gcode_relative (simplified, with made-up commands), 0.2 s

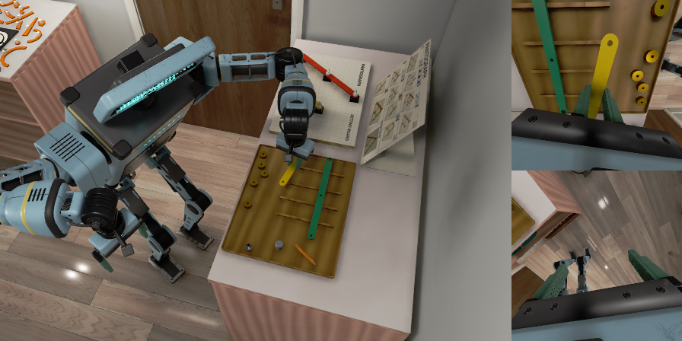R 394 -338 235, 0 0 -100, 0 -100 0, 110. L 524 233 103, 1 0 -100, -99 -14 -1, 22. Base. Camera 994 -494 1239, -39 45 -80, 78 62 -4

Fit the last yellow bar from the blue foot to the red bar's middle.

T2 G91 G1 X-20.0 Y41.2 Z0.7 A0.2 B0.3 C-4.1 S15.9
